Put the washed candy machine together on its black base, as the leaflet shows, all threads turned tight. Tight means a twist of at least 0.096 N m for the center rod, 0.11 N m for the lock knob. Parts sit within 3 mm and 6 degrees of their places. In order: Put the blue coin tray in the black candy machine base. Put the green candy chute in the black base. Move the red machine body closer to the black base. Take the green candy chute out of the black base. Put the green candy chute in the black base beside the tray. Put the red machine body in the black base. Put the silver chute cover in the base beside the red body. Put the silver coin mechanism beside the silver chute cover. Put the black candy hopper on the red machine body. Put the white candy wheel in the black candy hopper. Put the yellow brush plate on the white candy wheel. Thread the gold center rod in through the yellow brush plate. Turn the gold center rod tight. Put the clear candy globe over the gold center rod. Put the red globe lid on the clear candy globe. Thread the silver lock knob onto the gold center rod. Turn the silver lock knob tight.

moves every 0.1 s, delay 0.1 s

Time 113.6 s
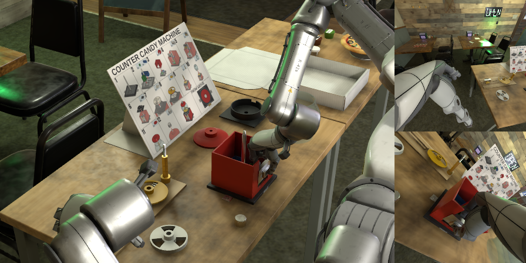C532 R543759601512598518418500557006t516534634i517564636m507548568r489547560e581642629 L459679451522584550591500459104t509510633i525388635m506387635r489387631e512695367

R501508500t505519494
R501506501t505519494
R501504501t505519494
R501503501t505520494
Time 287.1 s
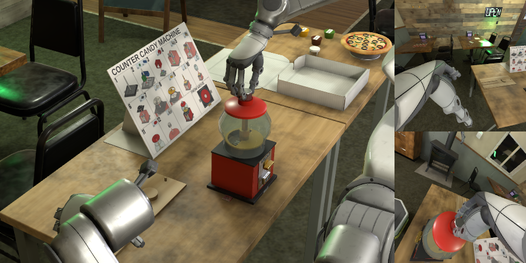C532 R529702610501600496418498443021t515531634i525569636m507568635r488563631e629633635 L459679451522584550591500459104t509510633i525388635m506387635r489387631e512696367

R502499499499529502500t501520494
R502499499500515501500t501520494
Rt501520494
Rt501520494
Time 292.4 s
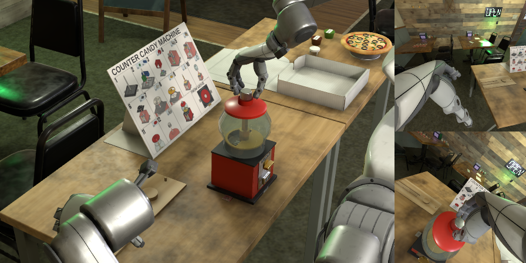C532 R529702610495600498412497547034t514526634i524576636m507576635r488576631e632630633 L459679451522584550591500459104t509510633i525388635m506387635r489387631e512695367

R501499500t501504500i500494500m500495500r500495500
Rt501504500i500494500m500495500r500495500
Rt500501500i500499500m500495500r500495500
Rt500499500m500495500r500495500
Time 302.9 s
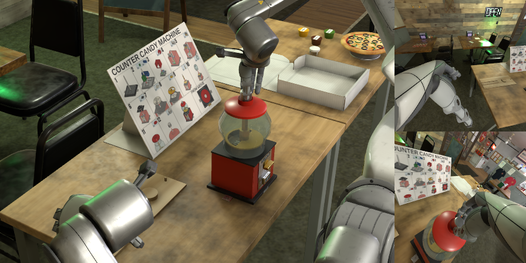C532 R529703610496600504524497597020t516533634i526570635m506569635r489565631e597621624 L458679451522584550591500459104t509510633i525388635m506387635r489387631e512695367

R501499501500557499500t502526490e464500483
R501499501500557499500t502527490
R502499502500557500500t502526490e480514499
R502499502499556500500t502526490
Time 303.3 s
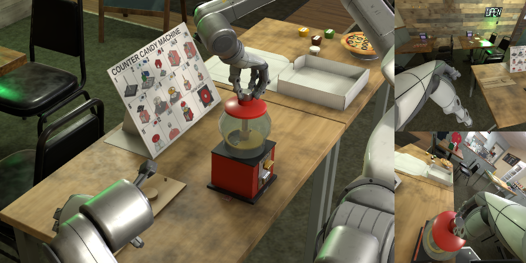C532 R529703610501600505588497547020t516533634i526569635m506568635r489565631e582623618 L458679451522584550591500459104t509510633i525388635m506387635r489387631e512695367

R503499502499556500500t502526490
R503499502499556500500t502527490e504515511
R503499502499556501500t502527490
R503499501499557501500t502527490m500493498
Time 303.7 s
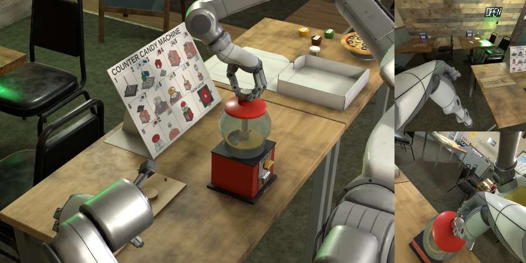C532 R529703610504600503594497467020t516532634i525569635m506568635r489565631e581629621 L458679451522584550591500459104t509510633i525388635m506387635r489387631e512695367

R504499501499557501500t502527490
R504499501499557501500t502527490
R504499501499556501500t502527490
R504499501499557501500t502527490
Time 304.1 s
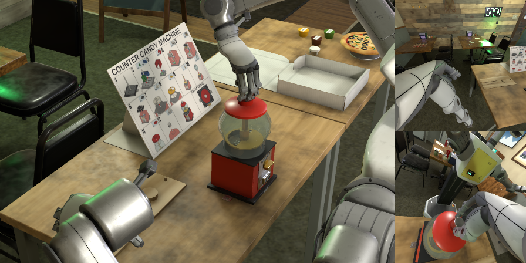C532 R529703610505600500538498408020t516532634i526569635m506568635r489565631e593632629 L458679451522584550591500459104t509510633i525388635m506387635r489387631e512696367

R504499501499557501500t501527490e556506515
R504499500499557501500t501527490e559507512
R504499500499557501500t501527490e558505507
R504499500499557502500t501527490i497487495e553503501
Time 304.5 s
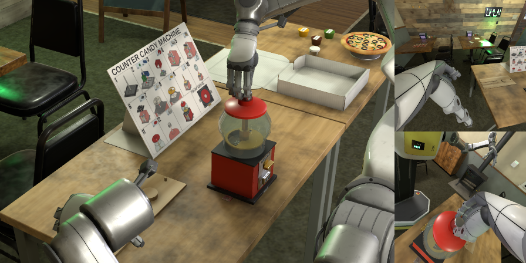C532 R529703610503600497457499410020t516532634i526569635m507568635r489565631e615633635 L459679451522584550591500459104t509510633i525388635m506387635r489387631e512696367

R504499499499555502500t501527490e545499497
R503499499499544502500t501526491e531500497
R502499499500530502500t501526491m500492497
R501499499500516501500t501526490i498486495
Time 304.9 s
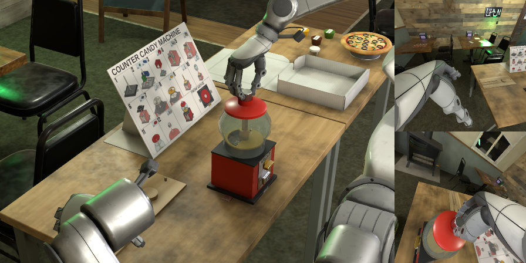C532 R529703610499600495409497459021t516533634i525570635m507569636r489565631e634633635 L459679451522584550591500459104t509510633i525388635m506387635r489387631e512695367

Rt501526491
Rt501526490
Rt501526491
Rt501521493i497489496m499493497
R502498499t500508498i499496499m500497499
Rt500499500i500501500m500501500
R501497499r500501500
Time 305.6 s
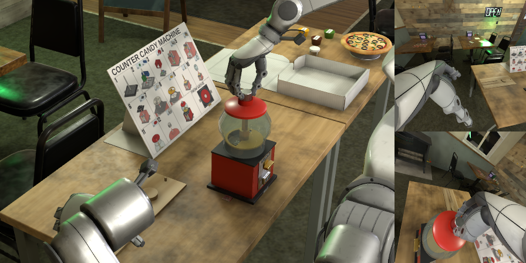C532 R530703610499600496406497466022t516532634i526570635m507570636r489565631e636632634 L459679451522584550591500459104t509510633i525388635m506387635r489387631e512695367

Ri500501500r500502500
R501497500t500500499m500501500
R501497500500501500500t500499500i500502500m500502500r500503500
R501497500t499494500i500507500m500507499r500508500
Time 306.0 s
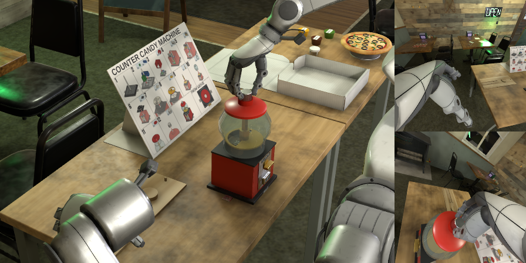C532 R529702610498600496406497467026t515530634i526572635m507572636r488567631e636632634 L459679451522584550591500459104t509510633i525388635m506387635r489387631e512695367

R501497500t498490500i499511500m500510499r500514500
R502495500t498488500i499512500m500511499r500514500
R502491500t498489500i499511500m500510500r500512500
R503482501t498490500i499510500m500510500r500512500
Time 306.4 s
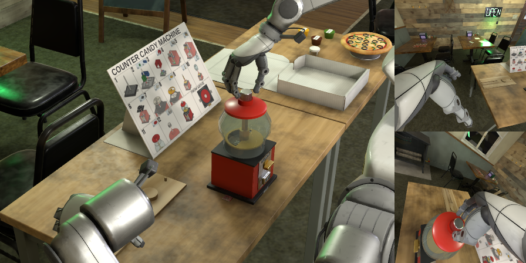C532 R529701610499600496405497468045t514521634i526582635m507581635r488580631e636631633 L459679451522584550591500459104t509510633i525388635m506387635r489387631e512695367

R505473502t498490500i500511500m499510500r500512500
R511469506t499493500i500507500
R519470511i500502500
R529474519
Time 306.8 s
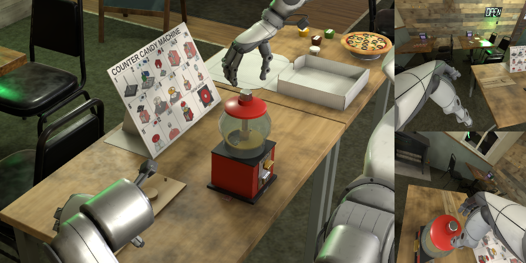C532 R531691611498600496405497468069t512509634i525595635m506593635r488594632e640630632 L459679451522584550591500459104t509510633i525388635m506387635r489387631e512695367

R536479524
R541482527
R542484528
R539485526
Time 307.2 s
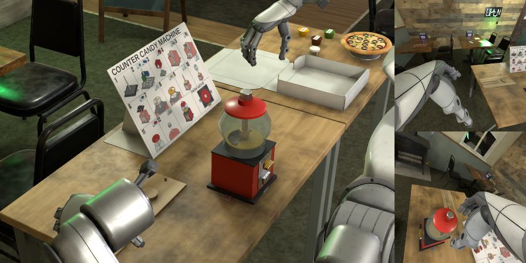C532 R545681621498600496405496468070t512508634i525594635m506594635r488595631e655636631 L459679451522584550591500459104t509510633i525388635m506387635r489387631e512695367

R534487522
R525491516
R516494510
R508497505
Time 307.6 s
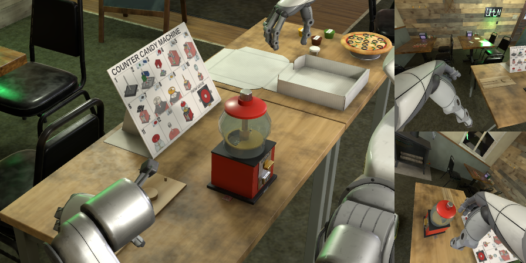C532 R559676630498600495405496468070t512508634i525594635m506594635r488595631e665642629 L459679451522584550591500459104t509510633i525388635m506387635r489387631e512695367

hold
hold
hold
hold
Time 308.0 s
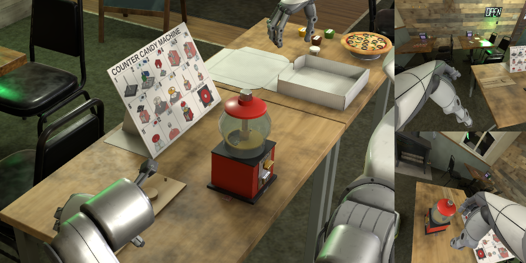C532 R561675632498600496405497468070t512508634i525594635m506594635r488595631e666643628 L459679451522584550591500459104t509510633i525388635m506387635r489387631e512695367

hold
R501499499
hold
hold
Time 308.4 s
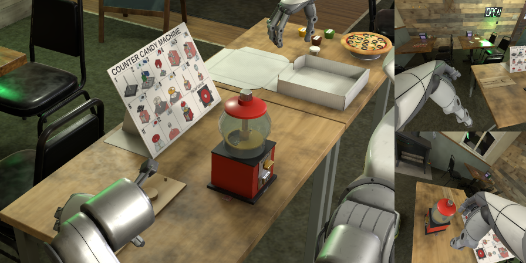C532 R561675632499600496405497468070t512508634i525594635m506594635r488595631e666643628 L459679451522584550591500459104t509510633i525388635m506387635r489387631e512695367

hold
hold
hold
hold
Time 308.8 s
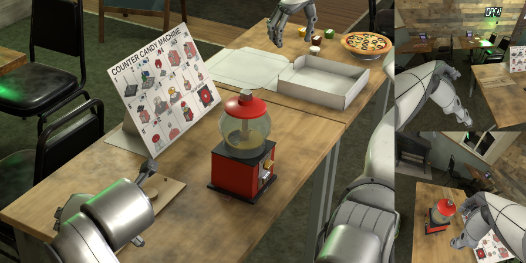C532 R561675632499600496405497468070t512508634i525594635m506594635r488595631e666643628 L459679451522584550591500459104t509510633i525388635m506387635r489387631e512695367

done
